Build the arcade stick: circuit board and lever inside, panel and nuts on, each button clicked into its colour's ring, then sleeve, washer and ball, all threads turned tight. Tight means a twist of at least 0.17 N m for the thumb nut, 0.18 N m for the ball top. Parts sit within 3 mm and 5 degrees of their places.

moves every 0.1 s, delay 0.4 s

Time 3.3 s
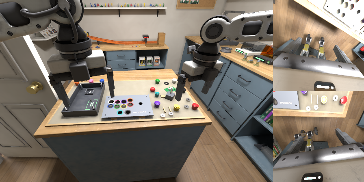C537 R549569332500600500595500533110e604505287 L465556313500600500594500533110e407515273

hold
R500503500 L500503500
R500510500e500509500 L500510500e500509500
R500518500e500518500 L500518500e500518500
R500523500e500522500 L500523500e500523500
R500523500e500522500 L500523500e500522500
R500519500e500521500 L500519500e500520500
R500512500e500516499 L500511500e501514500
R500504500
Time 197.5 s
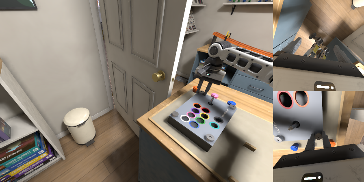C537 R581591365500600500434500575023e604543298 L395560247500600500543500590110e374536185

R500500500500560500500
R500500500500560500500
R500500500500560500500
R500500500500560500500
R500500500500560499500
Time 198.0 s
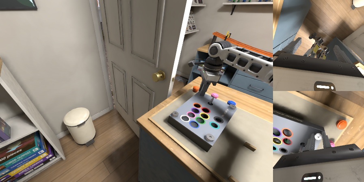C537 R581591366500600500540500592023e604542298 L395560247500600500543500590110e374536185

R500500500500560499500
R500500500501561500500e501497500
R500500500501561500500
R500500500500560500500
R500500500500560500500
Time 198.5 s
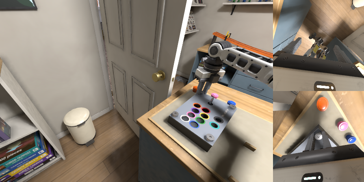C537 R581591366500600500599500515023e604544298 L395560247500600500543500590110e374536185

R500500500500560500500
R500500500500560500500
R500500500500560500500
R500500500500560500500e500497501
R500500500500560500500
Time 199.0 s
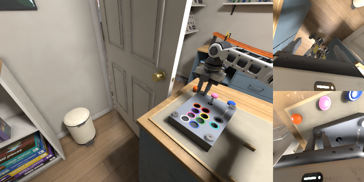C537 R581592366500600500546500411023e604544298 L395561247500600500543500590110e374536185

R500500500500556500500
R500500500500535500500
R500500500500513500500
hold
hold
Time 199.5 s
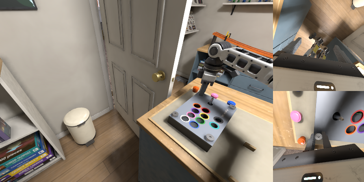C537 R581592366500600500440500420023e604544298 L395561247500600500543500590110e374536185

R500500500500500500510
R500500500500500500508
hold
hold
R500500500500495500500
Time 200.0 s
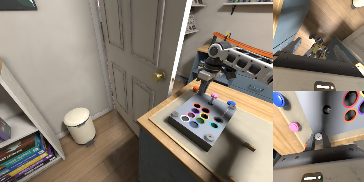C537 R581592365500600500418500442023e604544298 L395561247500600500543500590110e374536185

R500500500500475500500
R500500500500453500500
R500500500500442500500
R500500500500440500500
R500500500500440500500
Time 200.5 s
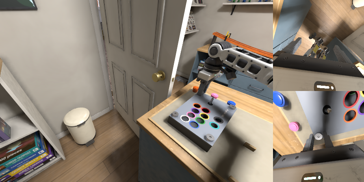C537 R581592365500600500420500440031e604544298 L395561247500600500543500590110e374536185

R500500500500440500500
R500500500500440500500e501495500
R500500500500440500500
R500500500500440500500
R500500500500440500500
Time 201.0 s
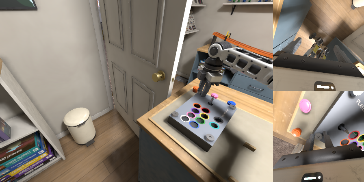C537 R581592365500600500508500400031e604544298 L395561247500600500543500590110e374536185

R500500500500440500500
R500500500500440500500
R500500500500440500500
R500500500500440500500
R500500500500440499500
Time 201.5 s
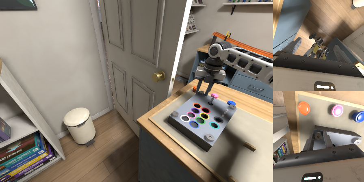C537 R581592365500600500589500454031e604543297 L395560247500600500543500590110e374536185

R500500500500440499500e500496501
R499500500500440500500
R500500501500440500500
R500500500499440500500
R500500500499444500484
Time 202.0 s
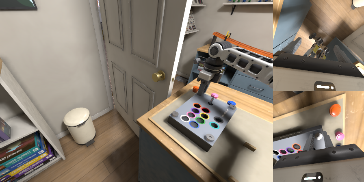C537 R581592365499600500580500560031e604544297 L395560247500600500543500590110e374536185

R500500500500465500500
hold
R500500500500498500500
R500500500500504500500
R500500500501524500504
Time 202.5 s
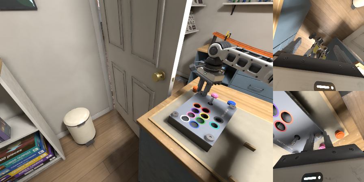C537 R581592365500600499472501596023e604543298 L395560247500600500543500590110e374536185

R500500500501546500500
R500500500500556500500
R500500500500558500500e500499500
R500500500500558500500
R500500500500558500500
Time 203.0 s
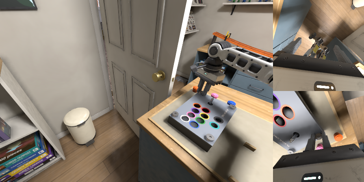C537 R581592365500600500467500595022e604543298 L395560247500600500543500590110e374536185

R500500500500558500500
R500500500500558500500
R500500500500558500500e501498499
R500500500500558500500
R500500500500558499500
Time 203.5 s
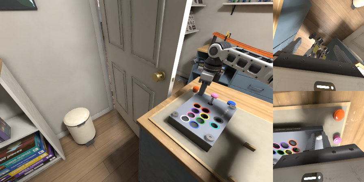C537 R581592366500600500565500576022e604544298 L395561247500600500543500590110e374536185

R500500500500554499500
R500500500500534500500
R500500500500514500500
hold
hold
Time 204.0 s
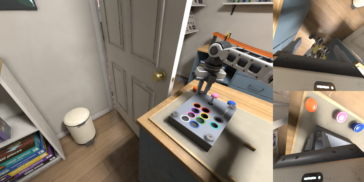C537 R581592366500600500595500468022e604543298 L395560247500600500543500590110e374536185

R500500500500522500500
R500500500501540500500
R500500500501531500490
R500500500500512500490
hold
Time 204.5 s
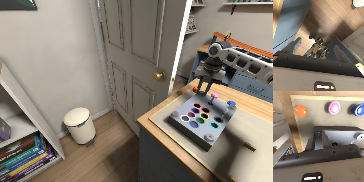C537 R581592366500600500581500441023e604544298 L395560247500600500543500590110e374536185

hold
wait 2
R500500500500522500500
R500500500500540500500e500496501
R500500500500530500500
R500500500
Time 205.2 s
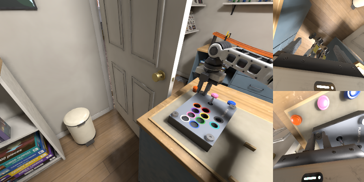C537 R581592366500600500552500415023e604544298 L395560247500600500543500590110e374536185

hold
R500500500500502500500
hold
R500500500500502500510
hold
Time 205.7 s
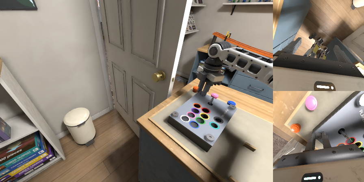C537 R581592365500600500517500402023e604543298 L395561247500600500543500590110e374536185

hold
hold
hold
hold
R501492500
R504484499500500500497
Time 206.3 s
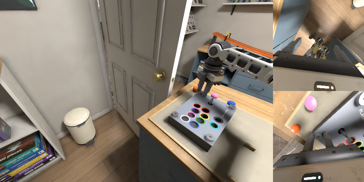C537 R581592365500600500516500401033e604543298 L395561247500600500543500590110e374536185

R517481494
R531485489
R541491486
R544497485
R545500485
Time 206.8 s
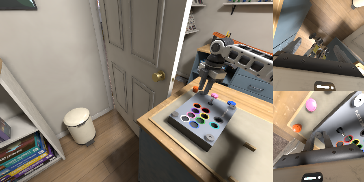C537 R582587365500600500515500401030e604543297 L395561247500600500543500590110e374536185

R544502485
R539508487
R531514490
R518516494
R506513497
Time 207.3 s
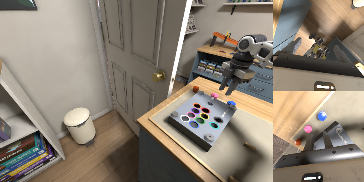C537 R605584357500600500515500401030e612539287 L395561247500600500543500590110e374536185

R501508499
hold
hold
hold
hold
